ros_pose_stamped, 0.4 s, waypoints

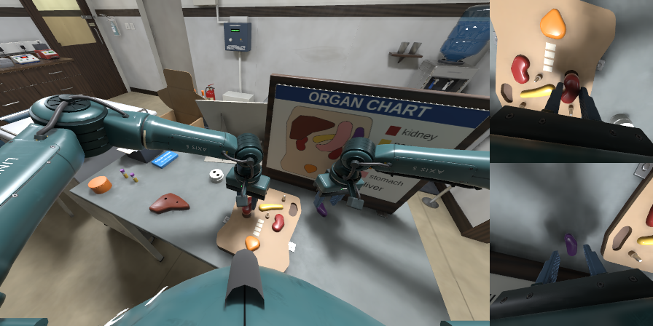R 417 -258 51, 6 0 -100, -13 99 -1, 46. L 406 -8 61, 1 0 -100, 38 92 0, 31. Base. Head 0 42. Camera 113 0 493, 74 0 -67, 0 -100 0
right_pose: {position: {x: 0.4168, y: -0.2578, z: 0.0506}, orientation: {x: -0.066, y: 0.997, z: -0.002, w: 0.032}}
right_gripper: {position: 0.0457}
left_pose: {position: {x: 0.4060, y: -0.0084, z: 0.0605}, orientation: {x: 0.195, y: 0.981, z: -0.002, w: 0.004}}
left_gripper: {position: 0.0310}
base: {forward: 0.0000, left: 0.0000, turn_left: 0.000}
head: {pan: -0.001, tilt: 0.733}

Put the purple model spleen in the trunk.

right_pose: {position: {x: 0.4168, y: -0.2558, z: 0.0366}, orientation: {x: -0.070, y: 0.997, z: -0.002, w: 0.032}}
left_pose: {position: {x: 0.4060, y: -0.0084, z: 0.0485}, orientation: {x: 0.202, y: 0.979, z: -0.002, w: 0.004}}
left_gripper: {position: 0.0277}
base: {forward: -0.0003, left: -0.0002, turn_left: 0.000}
